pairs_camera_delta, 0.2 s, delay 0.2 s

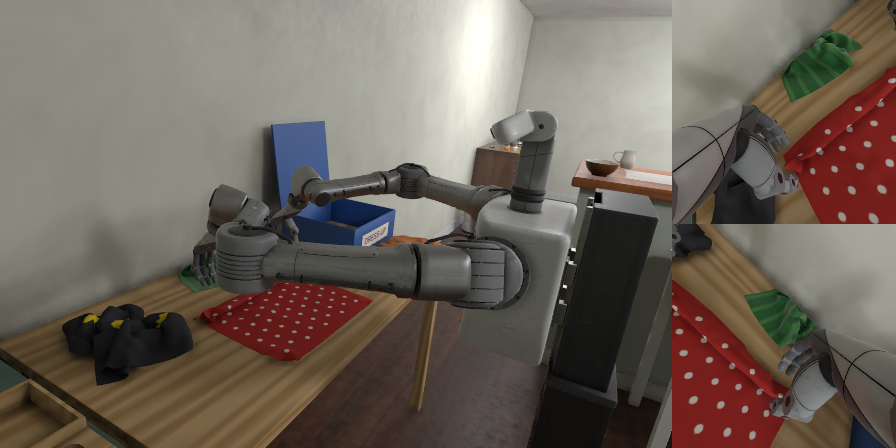R -161 77 1429, 15 96 21, -92 6 40, 43, tips 14 21 134, 25 81 136, 7 81 135, -12 81 132. L -309 147 1180, 12 98 16, 78 1 -62, 44, tips 14 -20 134, 25 -81 135, 6 -81 135, -11 -82 132. Base. Camera 1426, 7 -95 -31

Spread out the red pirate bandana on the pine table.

R: position x=+7 y=+4 z=+11 rotation rx=-0.5 ry=+1.5 rz=-0.3 grip=+15 thumb thumb_x=-2 thumb_y=-9 thumb_z=+0 index index_x=+0 index_y=+9 index_z=+0 middle middle_x=+0 middle_y=+9 middle_z=+0 ring ring_x=+0 ring_y=+9 ring_z=+0 | L: position x=-2 y=+6 z=+1 rotation rx=-0.3 ry=-0.4 rz=-1.2 grip=+15 thumb thumb_x=-2 thumb_y=+8 thumb_z=+0 index index_x=+0 index_y=-9 index_z=+0 middle middle_x=+0 middle_y=-8 middle_z=+0 ring ring_x=+0 ring_y=-9 ring_z=+0
